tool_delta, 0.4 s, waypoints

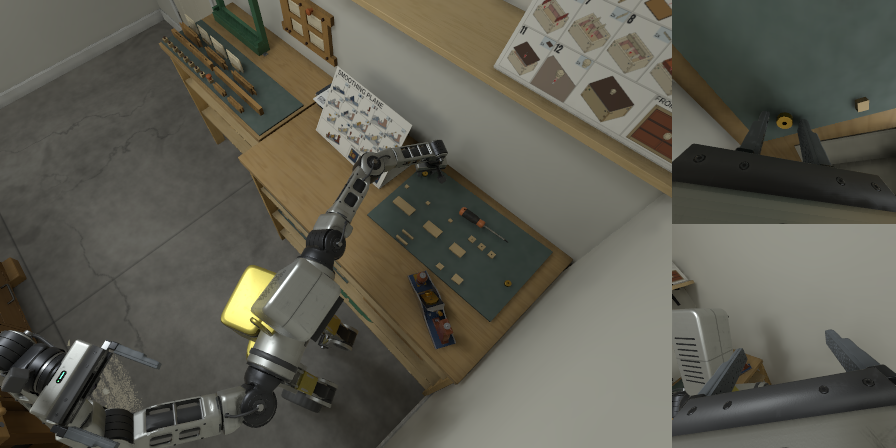R -367 638 31, 92 24 -31, -30 -7 -95, 110. L 270 1293 900, -3 97 24, -99 0 -11, 41. Base. Camera 1321, -6 88 46, 100 7 0

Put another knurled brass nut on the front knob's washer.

R500500500 L501500503500500500472 B500500500
